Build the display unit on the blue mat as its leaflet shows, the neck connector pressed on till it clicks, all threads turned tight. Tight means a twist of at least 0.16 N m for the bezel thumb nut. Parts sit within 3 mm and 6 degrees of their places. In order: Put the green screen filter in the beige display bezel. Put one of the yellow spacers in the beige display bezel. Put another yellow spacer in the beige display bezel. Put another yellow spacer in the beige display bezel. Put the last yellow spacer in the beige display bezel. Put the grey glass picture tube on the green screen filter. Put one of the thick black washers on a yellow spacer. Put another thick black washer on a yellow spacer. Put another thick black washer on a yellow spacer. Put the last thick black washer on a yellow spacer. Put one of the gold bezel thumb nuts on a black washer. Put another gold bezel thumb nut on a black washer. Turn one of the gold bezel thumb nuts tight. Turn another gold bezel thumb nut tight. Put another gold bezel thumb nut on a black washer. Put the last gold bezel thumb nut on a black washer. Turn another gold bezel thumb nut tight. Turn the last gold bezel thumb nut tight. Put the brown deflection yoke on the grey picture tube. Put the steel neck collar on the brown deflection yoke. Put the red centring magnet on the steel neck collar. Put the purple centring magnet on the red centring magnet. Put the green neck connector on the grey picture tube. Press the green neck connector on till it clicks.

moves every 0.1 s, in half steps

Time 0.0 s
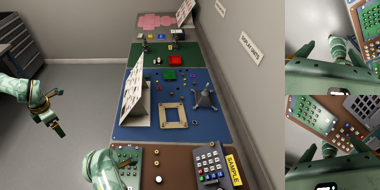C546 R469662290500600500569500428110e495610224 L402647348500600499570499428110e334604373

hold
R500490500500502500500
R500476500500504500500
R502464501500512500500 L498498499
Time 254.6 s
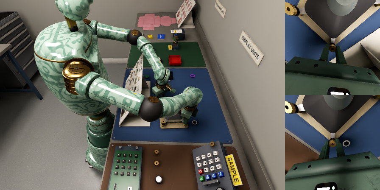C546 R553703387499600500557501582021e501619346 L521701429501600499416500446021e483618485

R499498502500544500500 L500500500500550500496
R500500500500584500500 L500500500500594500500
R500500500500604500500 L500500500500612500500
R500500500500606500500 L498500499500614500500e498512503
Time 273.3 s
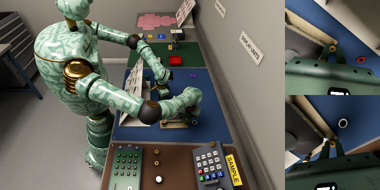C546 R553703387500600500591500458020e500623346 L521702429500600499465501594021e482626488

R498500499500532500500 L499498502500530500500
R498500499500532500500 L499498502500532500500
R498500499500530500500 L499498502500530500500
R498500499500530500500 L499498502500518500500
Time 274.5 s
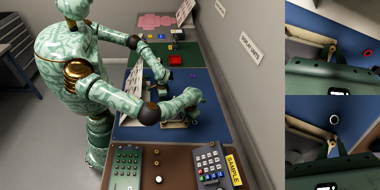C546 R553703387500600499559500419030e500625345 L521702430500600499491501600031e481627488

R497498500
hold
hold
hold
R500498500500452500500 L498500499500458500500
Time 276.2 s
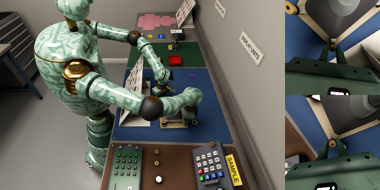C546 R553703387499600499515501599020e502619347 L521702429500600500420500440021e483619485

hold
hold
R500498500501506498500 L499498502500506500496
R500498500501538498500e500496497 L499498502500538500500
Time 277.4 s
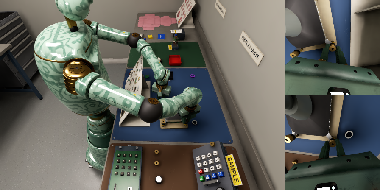C546 R553703387500600499595500530021e501621346 L521702430500600499411501546021e482624487

L498500499500510500500
R500500500500502500500
hold
hold
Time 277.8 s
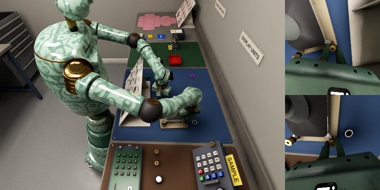C546 R553703387500600500597500526021e501621346 L521702430500600499413501550021e482624487

R498500499500514500500 L498500499500512500500
R498500499500528500500 L498500499500526500500
R497500500500532500500 L500500500500532500500
R499500502500532500500 L499500502500530500500
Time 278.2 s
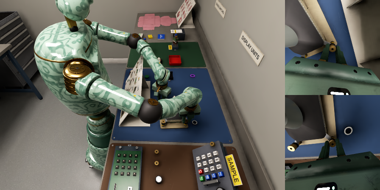C546 R553703387500600500599500510021e501622346 L521702429500600499422500563020e482625487

R498500499500532500500 L499500502500530500500
R498500499500530500500 L498500499500532500500e500498500
R497498500500530500500 L498500499500532500500
R499498502500530500500 L498500499500530500500
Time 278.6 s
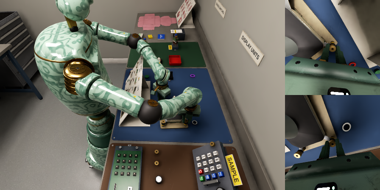C546 R553703387500600500599500486020e500622345 L521702429500600499439500579020e482625487

R499500502500522500500 L499500502500522500500
R498500499500514500500 L499500502500516500500
R498498499500498500500 L498498499500498500500
hold
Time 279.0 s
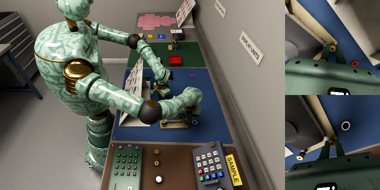C546 R553703387500600500597500478020e500623345 L521702429500600500446500584020e482625487

hold
hold
hold
R498498499500512500500
R498498499500526500500
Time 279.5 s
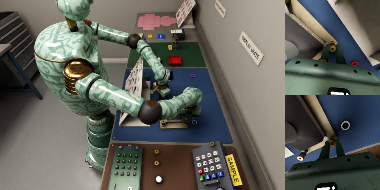C546 R553703387500600500596500472020e500623345 L521702429500600500445500584020e482625487

R498498499500532500500
R498498499500532500500
R498498499500524500500
R498498499500516500500
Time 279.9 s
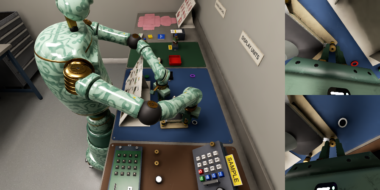C546 R553703387500600499589500455020e500623345 L521702429500600500445500584020e482625487

R498498499500512500500
R497498500500512500500
R497498500500512500500
R497498500500514500500
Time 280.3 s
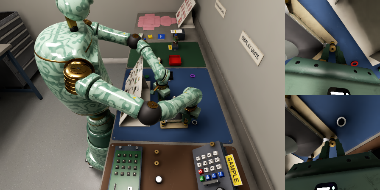C546 R553703387500600499585500447021e500624345 L521702429500600500445500584020e482625487

R497498500500520500500
R499498502500528500500
R499498502500532500500
R498498499500532500500
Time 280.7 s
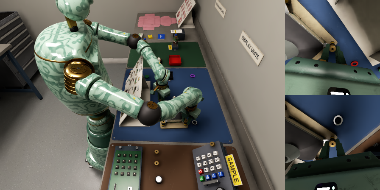C546 R553703387500600499572500431021e500624345 L521702429500600500445500584020e482625487

R498498499500532500500
R498498499500530500500
R500498500500518500500
hold
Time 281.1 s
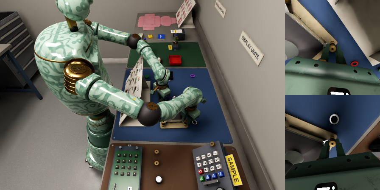C546 R553703387499600499560500420021e500625345 L521702429500600500445500584020e482625487

hold
R500498500501500498510
R500498500501500498508
R498498499500500500500
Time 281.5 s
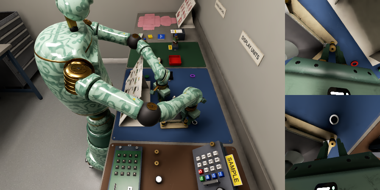C546 R553703387500600500559500419029e499625345 L521702429500600500445500584020e482625487

hold
hold
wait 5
R498498499500456500500
R498498499500414500500
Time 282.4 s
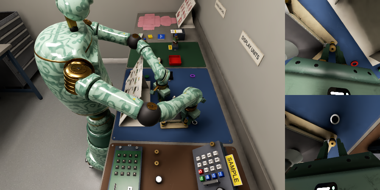C546 R553703387500600499563500422029e500625345 L521702429500600500445500583020e482625487

R498498499500400500500
R498500499500404500500
R500500500500422500500
R500498500500444500472
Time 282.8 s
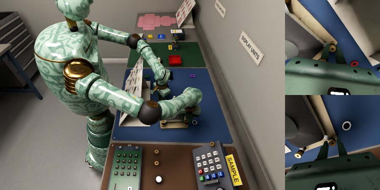C546 R553703387499600499599500483029e500623345 L521702429500600500445500583020e482625487

R500498500500470500500
hold
R497498500
hold
hold
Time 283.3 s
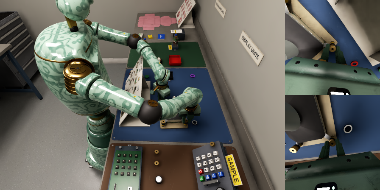C546 R553703387499600499600501502021e500622345 L521702429500600500445500583020e482625487

R497498500500512500500
R497498500500526500500
R497498500500532500500
R498498499500532500500
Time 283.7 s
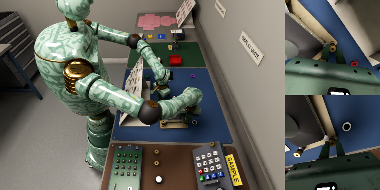C546 R553703387500600499599500484021e500623345 L521702429500600500445500583020e482625487

R498498499500532500500
R498498499500532500500
R497498500500532500500
R498498499500532500500
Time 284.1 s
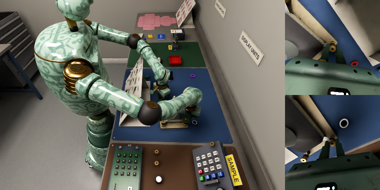C546 R553703387500600499593500464020e500624345 L521702429500600500445500583020e482625487

R498498499500496500500
hold
hold
hold
hold
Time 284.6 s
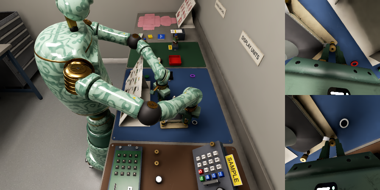C546 R553703387499600499594500465020e500624345 L521702429500600500445500583020e482625487

R499498502500500500510 L498498499500500500510
hold
hold
hold
R500498500 L499498502
